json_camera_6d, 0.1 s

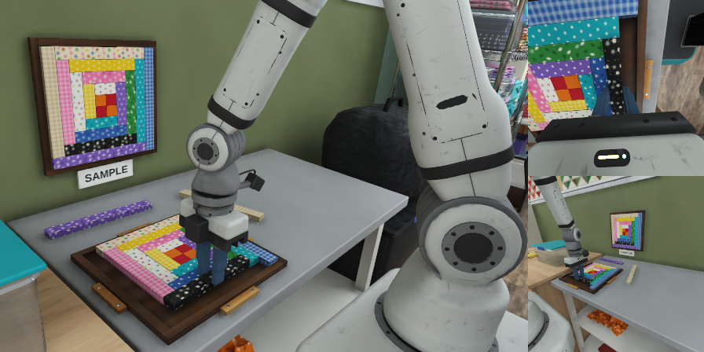R -89 160 659, -9 92 37, 77 30 -57, 24. Base. Camera 434, 9 -92 -37
{"arm": {"position": [-0.089, 0.160, 0.659], "rotation": [0.638, -0.234, 0.734, 0.765, 0.302, -0.568], "gripper": 0.024}, "base": [0.000, 0.000, 0.000]}

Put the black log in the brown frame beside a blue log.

{"arm": {"position": [-0.090, 0.160, 0.661], "rotation": [0.638, -0.238, 0.732, 0.765, 0.308, -0.566], "gripper": 0.039}, "base": [0.000, 0.000, 0.000]}
